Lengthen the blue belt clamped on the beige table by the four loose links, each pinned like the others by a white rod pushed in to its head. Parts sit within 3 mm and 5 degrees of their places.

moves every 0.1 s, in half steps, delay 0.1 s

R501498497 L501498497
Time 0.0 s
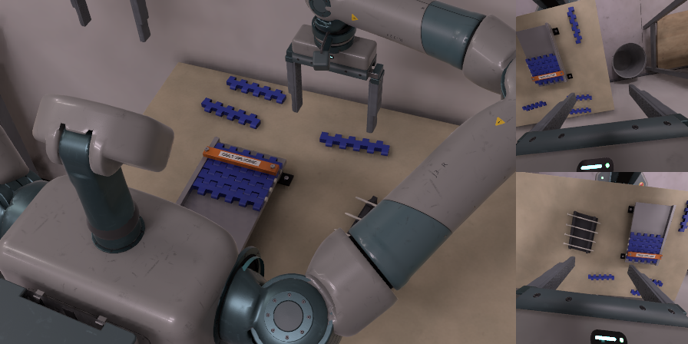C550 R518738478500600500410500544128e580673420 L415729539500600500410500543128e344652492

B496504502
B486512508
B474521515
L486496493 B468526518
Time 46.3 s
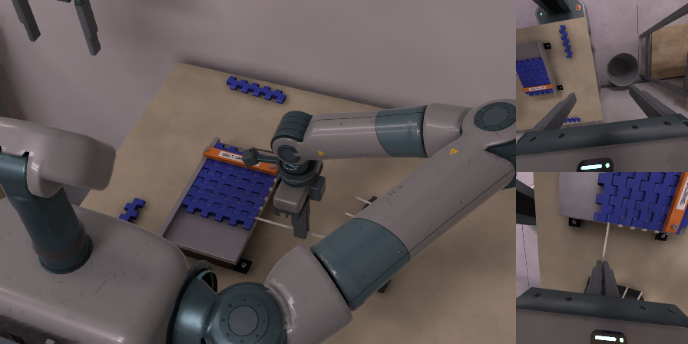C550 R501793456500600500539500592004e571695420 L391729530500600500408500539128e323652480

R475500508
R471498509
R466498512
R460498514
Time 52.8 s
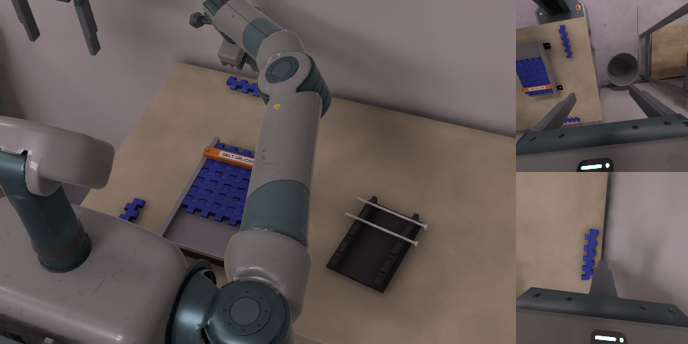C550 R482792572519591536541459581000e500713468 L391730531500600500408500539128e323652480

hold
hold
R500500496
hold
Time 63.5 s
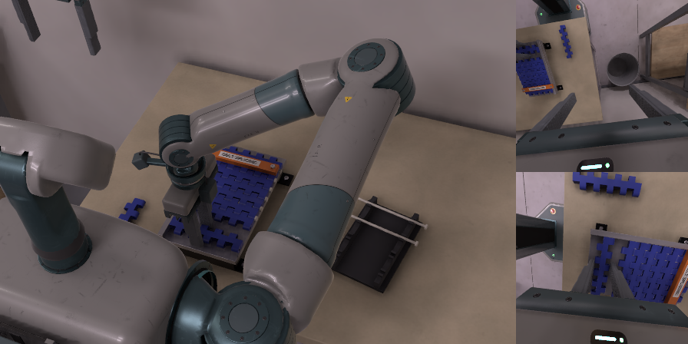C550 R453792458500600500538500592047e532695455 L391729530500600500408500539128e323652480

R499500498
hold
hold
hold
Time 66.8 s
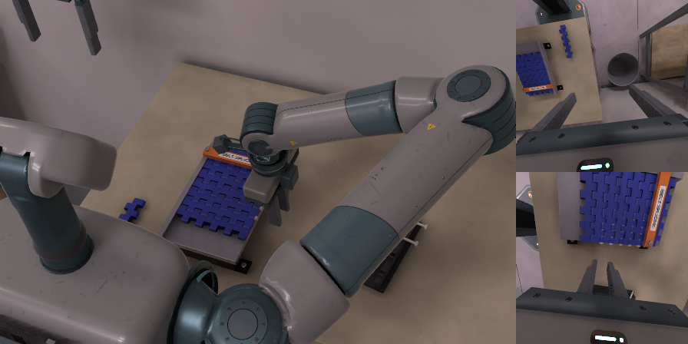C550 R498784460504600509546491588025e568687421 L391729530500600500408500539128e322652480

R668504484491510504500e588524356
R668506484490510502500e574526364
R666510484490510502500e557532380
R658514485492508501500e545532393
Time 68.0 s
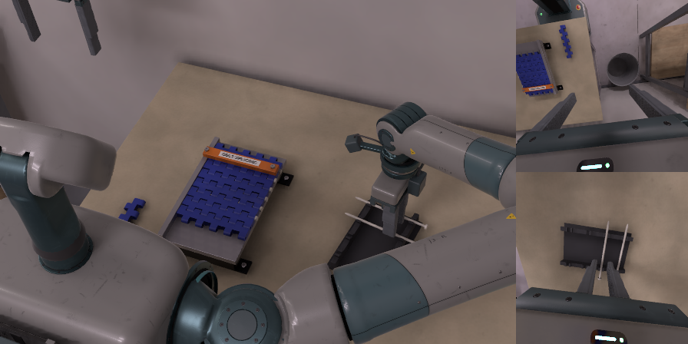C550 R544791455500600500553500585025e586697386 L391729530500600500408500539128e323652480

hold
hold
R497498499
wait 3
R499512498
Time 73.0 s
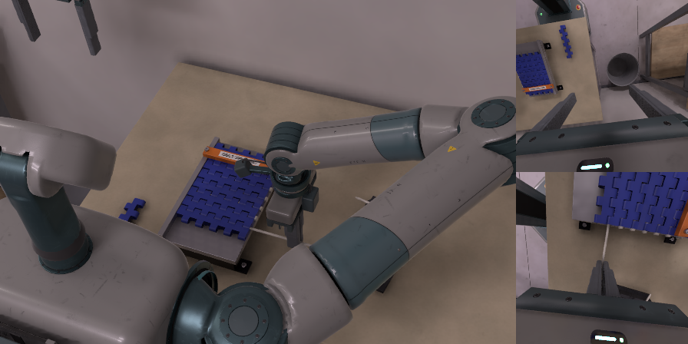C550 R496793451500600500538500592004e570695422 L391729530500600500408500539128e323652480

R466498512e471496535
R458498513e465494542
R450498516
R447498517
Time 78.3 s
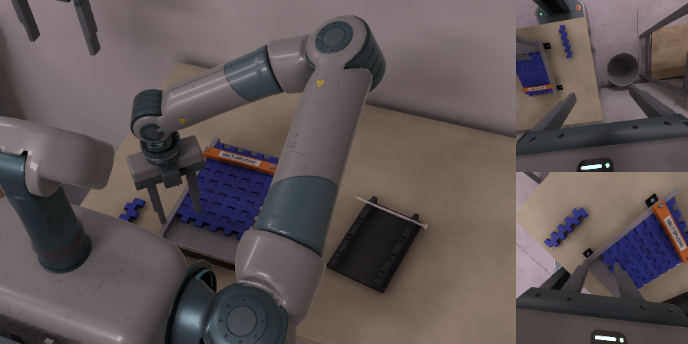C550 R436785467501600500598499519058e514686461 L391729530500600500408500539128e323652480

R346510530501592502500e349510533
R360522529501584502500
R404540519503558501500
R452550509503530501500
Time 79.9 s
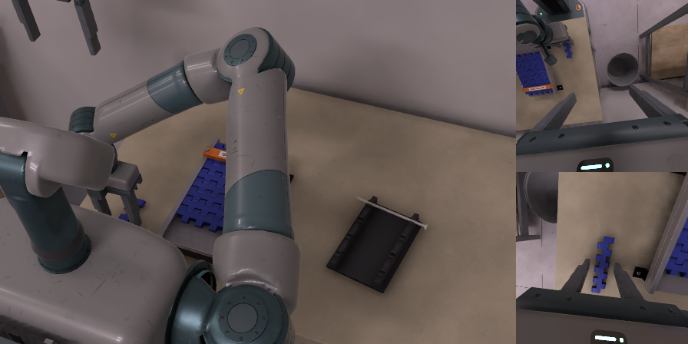C550 R410802474500600499594499465058e486698468 L391729530500600500408500539128e323652480

R501512497
hold
R501500497
R501498497500500500460
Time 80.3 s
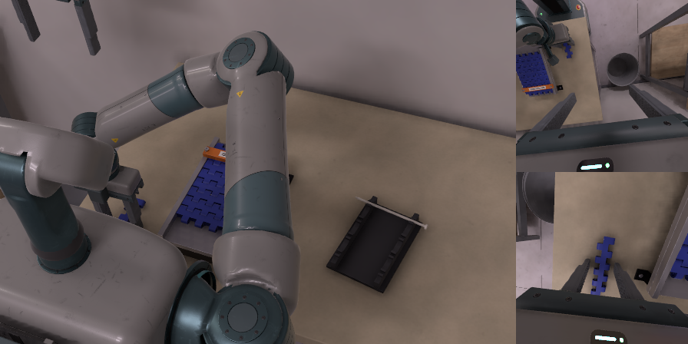C550 R410804474500600500594500465058e486699468 L391729530500600500408500539128e323652480

R501498497500500500460
R501498497500500500460
R501498497501500502490
R501498497501500502490
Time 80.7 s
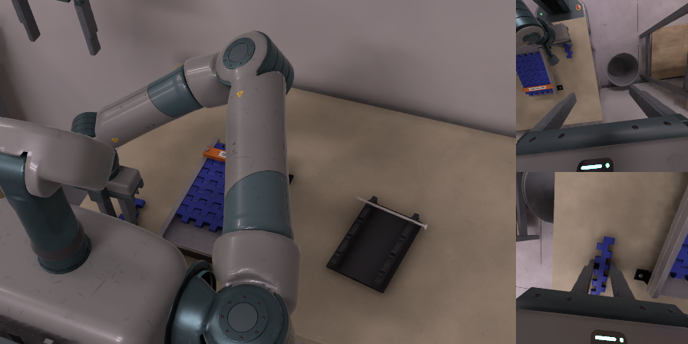C550 R410804473500600500594500465037e486699468 L391729530500600500408500539128e323652480

R501498497500500500490
hold
hold
hold
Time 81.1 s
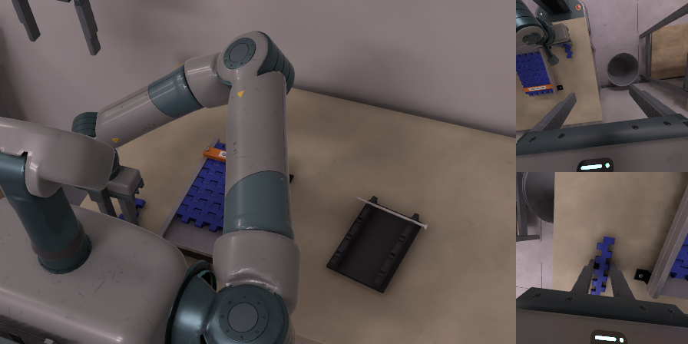C550 R410804473500600499594499465037e486699468 L391729530500600500408500539128e323652480

hold
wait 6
R503474497
R505448496502498499500
R511406491503490501500
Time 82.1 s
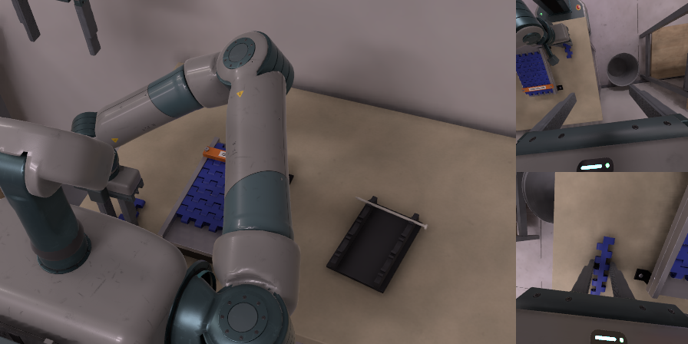C550 R410802473500600499594500465037e487697468 L391730530500600500408500539128e323652480

R526386483500474500500
R554404469498444501500
R583444455497414499500
R601480446500396500500
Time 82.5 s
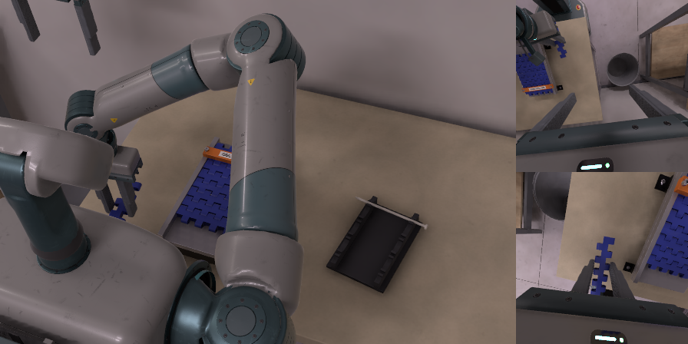C550 R418785469500600500600500492037e497687465 L391729530500600500408500539128e323652480

R609494443500390500500e604500479
R609498443499388498500e602502476
R608500441499388498500e605502471
R606502442499390498500e603506467
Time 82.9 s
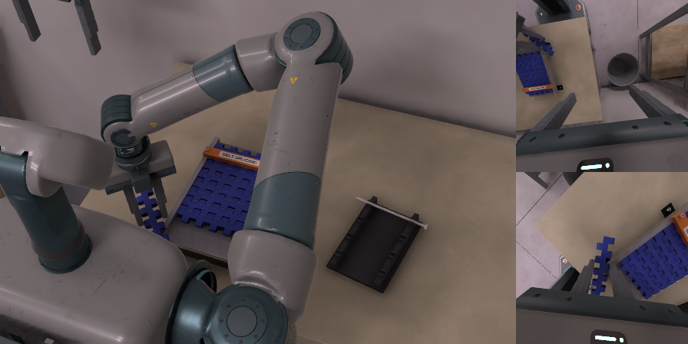C550 R434784461500600501587500549037e515687460 L391729530500600500408500539128e323652480

R599502445497396499500
R580508457497418499500
R554512469499444498500
R528512484499470498500
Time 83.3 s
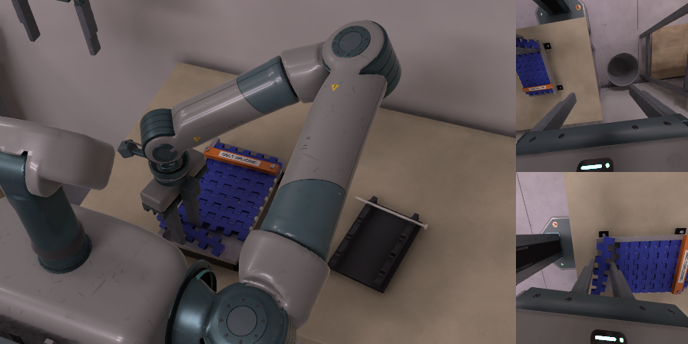C550 R450785452500600500547500588037e530688455 L391729530500600500408500539128e323652480

hold
hold
hold
hold
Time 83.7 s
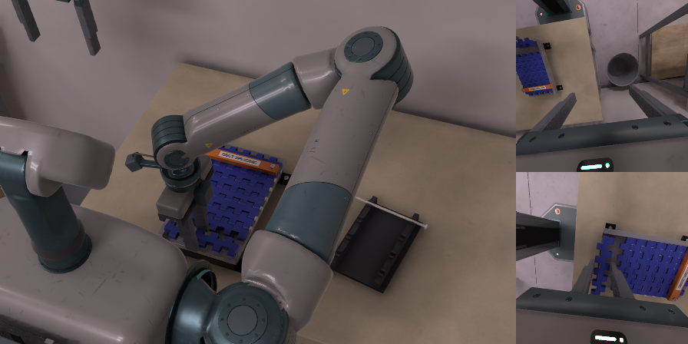C550 R452786451500600500538500592037e531689455 L391730530500600500408500539128e323652480

R501510497
R498522496
R497530497
R495528498
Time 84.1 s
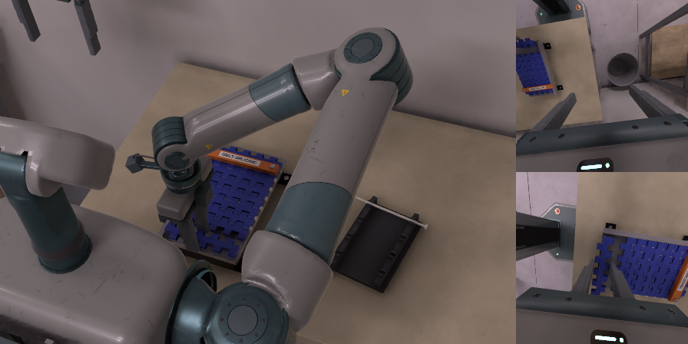C550 R452789451501600499539500592037e530692456 L391729530500600500408500539128e323652480

R496518500
R496510500
hold
R497500499500500500510
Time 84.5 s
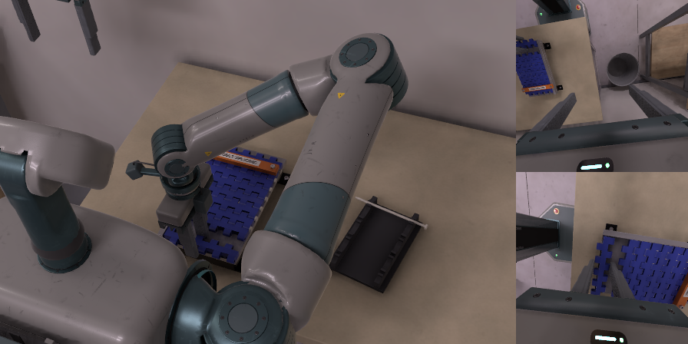C550 R451792452501600500539500592037e529694457 L391729530500600500408500539128e323652480

R499500498500500500509
hold
hold
hold
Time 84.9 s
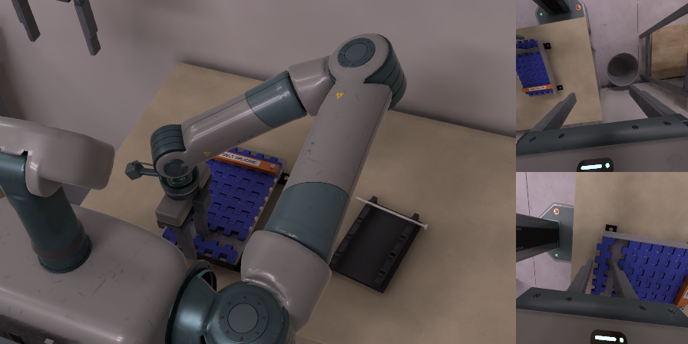C550 R450792452501600499539500592046e529694457 L391729530500600500408500539128e323652480

hold
R501494497516500496500
R500490496529500491500e455466512
R500486494539500484500
R498486496539500484500
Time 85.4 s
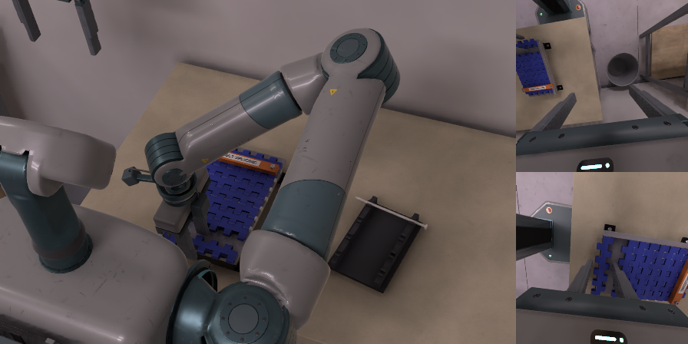C550 R451791451505599512538487591046e522690459 L391730530500600500408500539128e323652480

R502488506528500489500
R508494519
R513498527
R516500530
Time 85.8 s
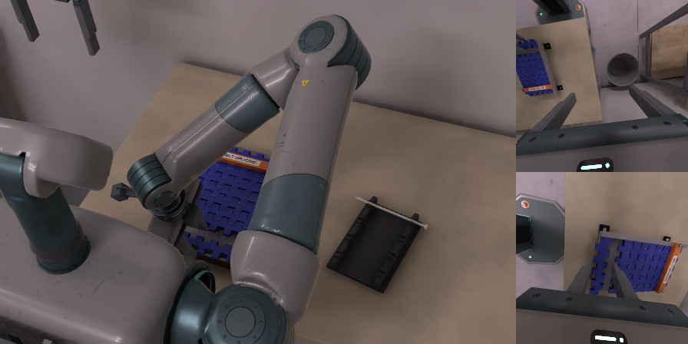C550 R451790454510597524537474589046e517687460 L391729530500600500408500539128e323652480

R513498527
R509498522
R508498519
R506498515
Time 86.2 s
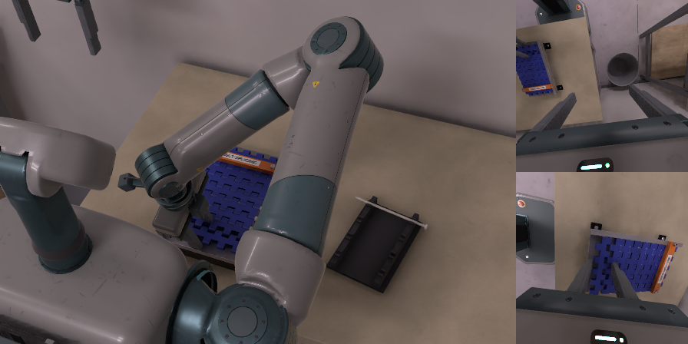C550 R453790459510597524537474589046e520687459 L391729530500600500408500539128e323652480

R506498509
hold
hold
hold
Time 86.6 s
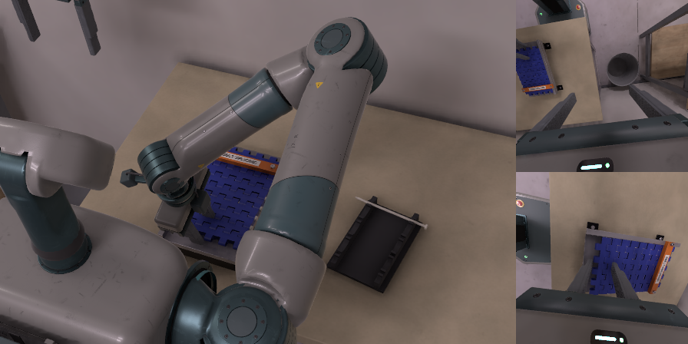C550 R454790460510597524537474589046e521687458 L391729530500600500408500539128e323652480

R499498492
R497494486e494490500
R496478484494500502500
R506462487489500505479
R546456496484504502500
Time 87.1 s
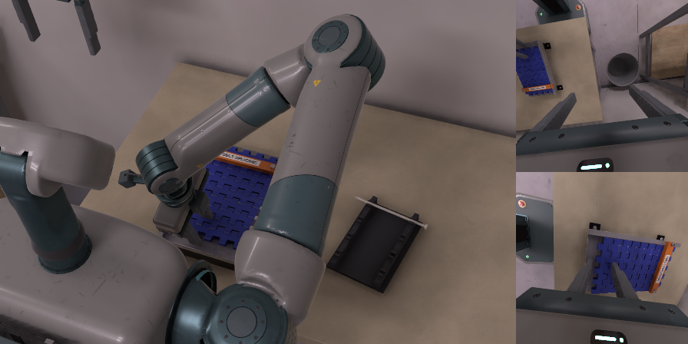C550 R453787458509597521538477590031e522684457 L391730530500600500408500539128e323652480

R597464504482506499500
R636480510483508494500e627484425
R654492513484510492500e627492418
R659500513485510491500e615500417
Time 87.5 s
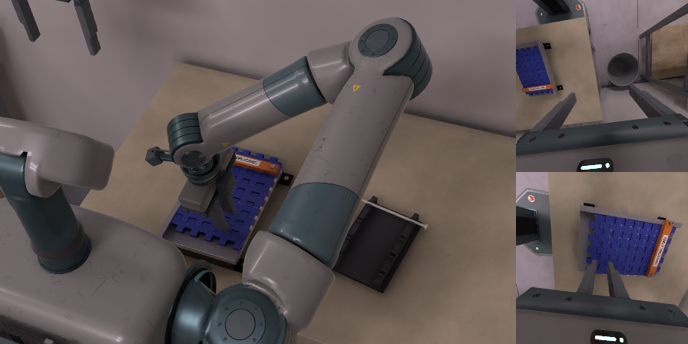C550 R472783460512599511541485590025e541681445 L391729530500600500408500539128e323652480

R659500513485510489500e606504416
R659500513487510488500e595506416
R659500513487510488500e584508419
R661502513487510488500e574510422
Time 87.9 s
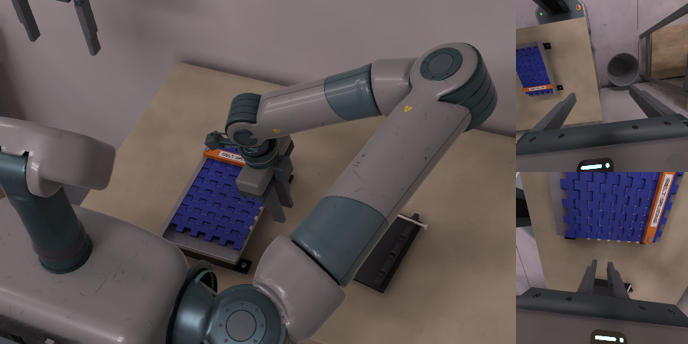C550 R500783462517598501546491588025e559682430 L391729530500600500408500539128e322652480

R661502513485510489500e562512430
R661502513485510489500e554514435
R659502515485508489500e546514443
R657508514487508488500e536518455
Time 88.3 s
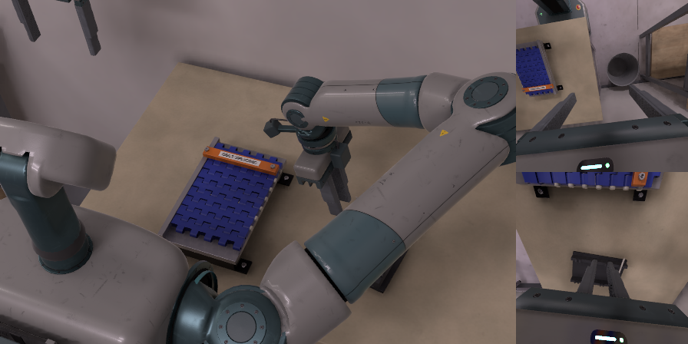C550 R527784464522597491550497586025e569684417 L391729530500600500408500539128e322652480

R646516514487506490500e527522470
R605532509491506493500e518530486
R562540505e510540503
R522534502e504534509
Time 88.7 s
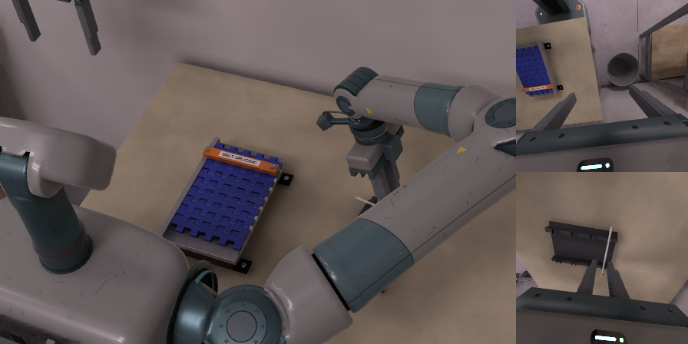C550 R547789466524596483554501584025e574688413 L391729530500600500408500539128e323652480

Re501522508
hold
R499498498501500497500
hold
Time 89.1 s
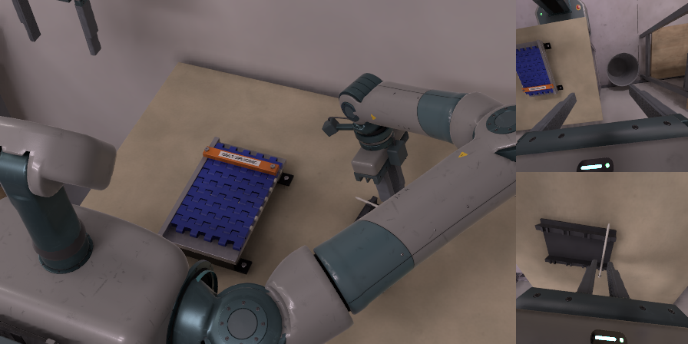C550 R548791466526595484554500584025e574691413 L391729530500600500408500539128e323652480

hold
R505514496
R508526493
R511534489
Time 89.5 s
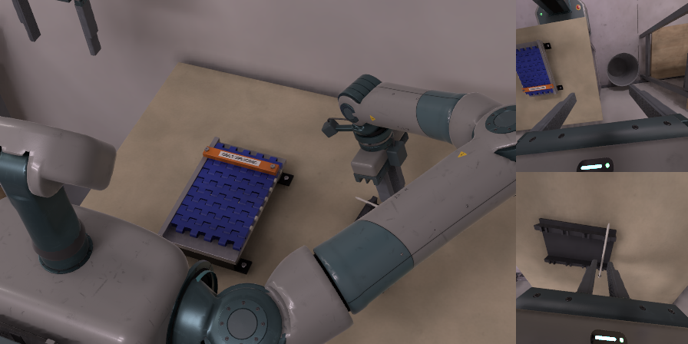C550 R549793466526595483554500584025e574692413 L391729530500600500408500539128e323652480

R510530492
R508522493
R505514496
hold
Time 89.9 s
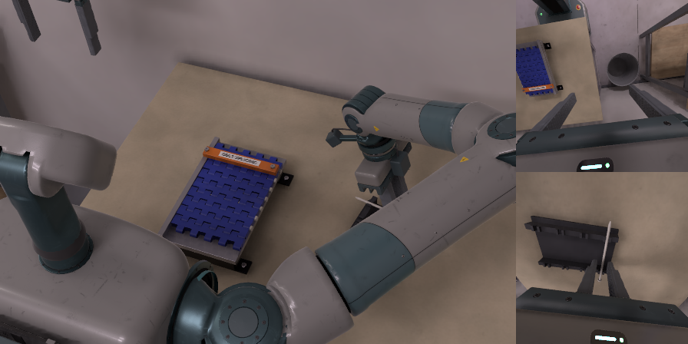C550 R550797465526595483554500584025e575695413 L391729530500600500408500539128e323652480

hold
R499500498
R499500498500500500476
hold
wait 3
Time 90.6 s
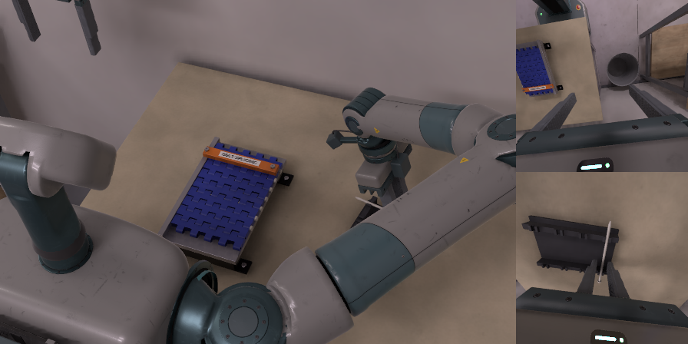C550 R550798465526595483554500584025e575695413 L391729530500600500408500539128e323652480

hold
hold
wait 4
R498478496
R491460493
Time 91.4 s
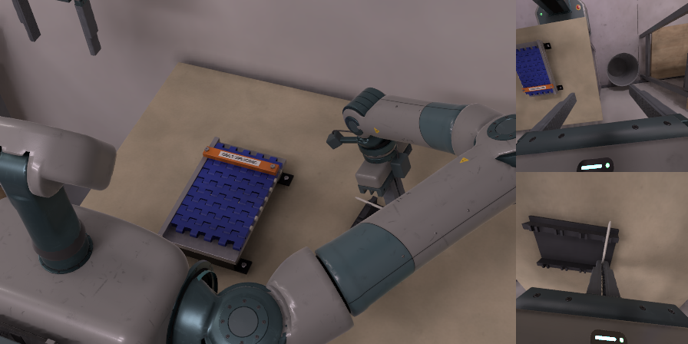C550 R550798465526595483554500584004e575695413 L391729530500600500408500539128e323652480

R457454474500496500500
R417466454500490500500
R383484435500486500500e476482531
R370496430500486500500e466486548
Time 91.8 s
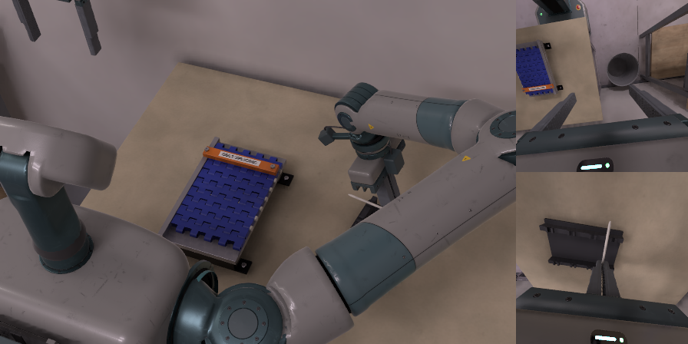C550 R542792461527595485551499586004e574691413 L391729530500600500408500539128e323652480

R365502427498486501500e458490562
R364506426498486501500e448498575
R363506428499488503500e437504584
R367506438499488503500e425506591
